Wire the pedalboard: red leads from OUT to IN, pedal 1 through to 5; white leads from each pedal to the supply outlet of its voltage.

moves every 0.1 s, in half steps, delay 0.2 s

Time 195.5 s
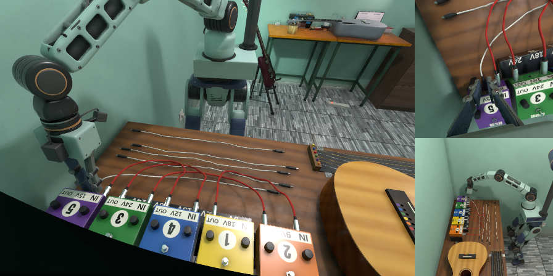C543 R428609320497599486598500482017e474505398

R560448511503480499500
R592470513502468501500
R612492511500462500500
R618502510501460498500
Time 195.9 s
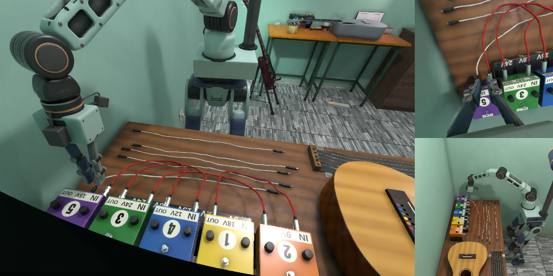C543 R435598322498599486599500490017e478496402

R619502509503458499500
R620502510503458499500
R622502511501458498500
R620502510500458500500
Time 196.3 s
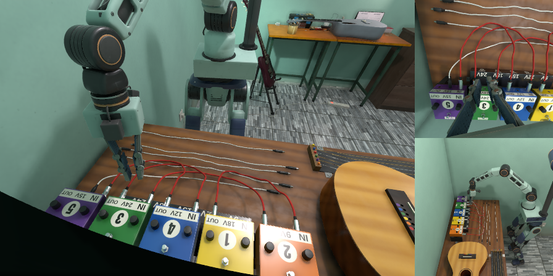C543 R460598325502599486598500520017e487485406

R618502510500460500503
R619502511501460498500
R618502510501460498500
R620502510501458498500
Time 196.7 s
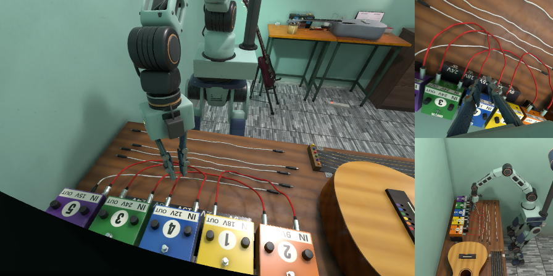C543 R487598327506599488586501550018e496480408

R618502510500458500500
R618502510500460500500
R619502511501460498500
R621502512501460498500
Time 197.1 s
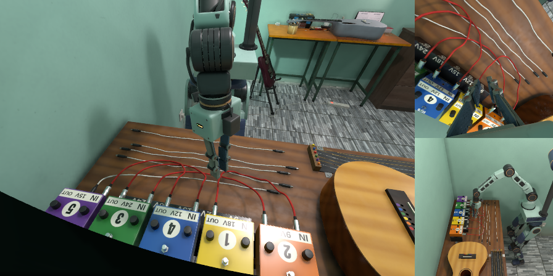C543 R513598330510599490566501575020e503478408

R618502510500460500500
R618504510500460500500e547514487
R613512510500460500500e547520483
R595538508501468498500
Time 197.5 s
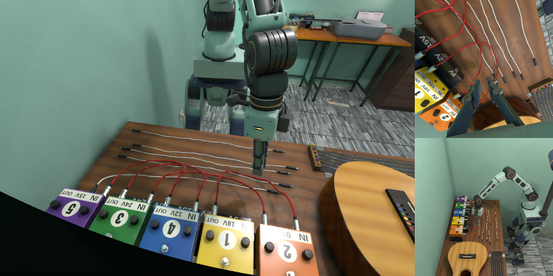C543 R540599333512599494540500592020e512479406

R570564503501480498500
R540580500500490500500
R520576499
R506556499
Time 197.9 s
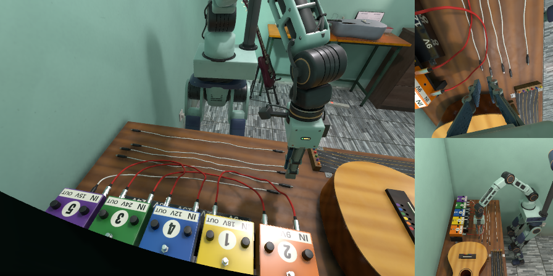C543 R560607335513599498517499599020e521486400

R503536499
R501518498
R500510500
hold
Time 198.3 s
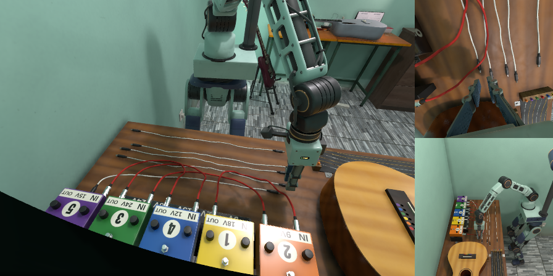C543 R563619334513599498516500599020e524493395

hold
hold
R503518495500504500500
R505536492500508500497
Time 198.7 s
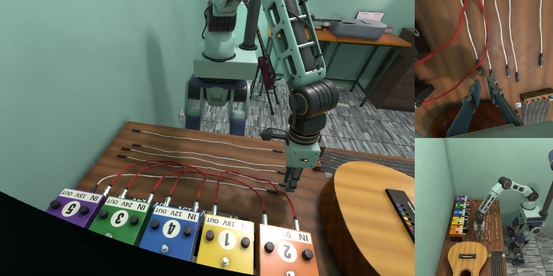C543 R563621334513599498516500599020e524494395

R503546492500510500500
R496542495498508499500
R480528501
R466508504500502500500
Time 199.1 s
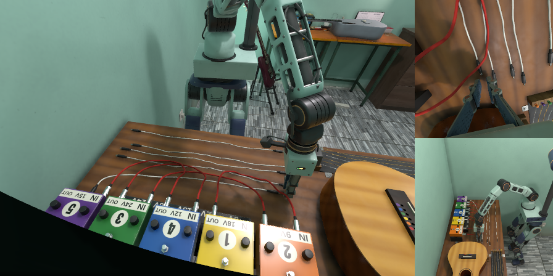C543 R564628333513599497521500598017e525498393

R456502509
R460504510
R471504507
R480506506500500500500
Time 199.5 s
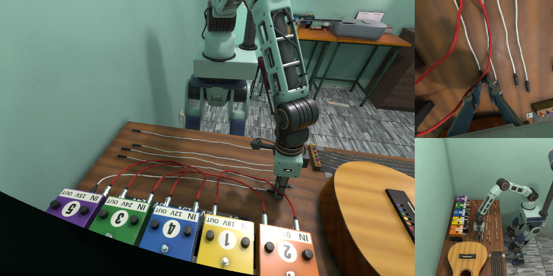C543 R557630334514599497523500597017e522499392

R489506502500500500483
hold
hold
hold
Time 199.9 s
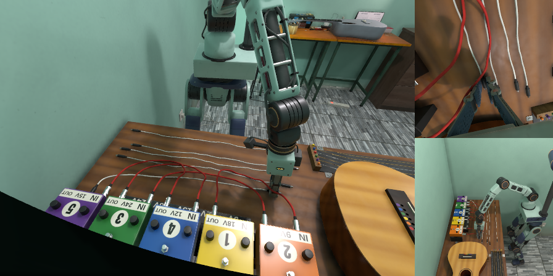C543 R554630335514599497523500597010e519498392

hold
hold
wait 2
R491480506500504500500
R483458518500512500500
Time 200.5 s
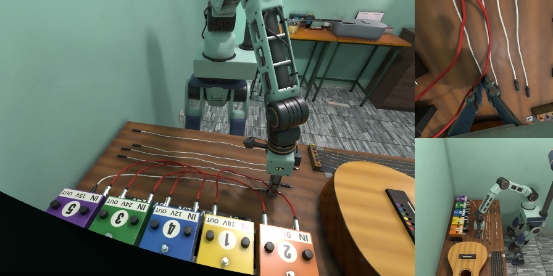C543 R554630335514599497523500597009e519498392

R477452542500532500500
R467466565500548500500
R461472577500556500500
R458474578503556499500
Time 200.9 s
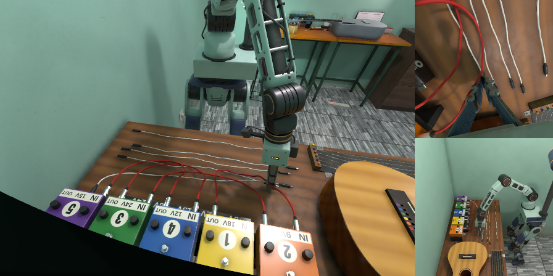C543 R550624340513599495534500594009e518490398

R457476572503556499500
R456476567502556501500
R449472563502558501500
R442470553503556499500
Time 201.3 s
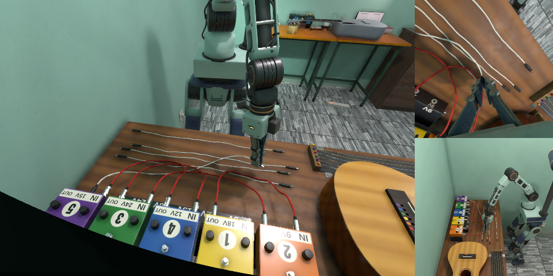C543 R541618356510599489570500571009e519476410

R432468542503556499500
R425466530502556501500
R417462513502556501500
R407462492502556501500
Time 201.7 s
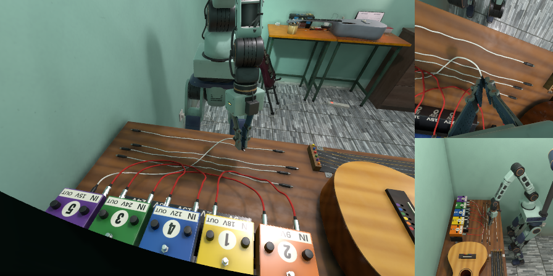C543 R528611368505599486594500534009e519467422

R405468459500548500500
R411474427500540500500
R428486405502524501500
R443494391501510503500e495542435
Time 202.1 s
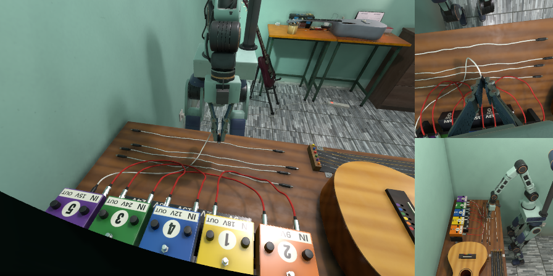C543 R509603366500599486600499494009e517464427

R453498386e493550433
R459500384e488554435
R461508388
R467520402
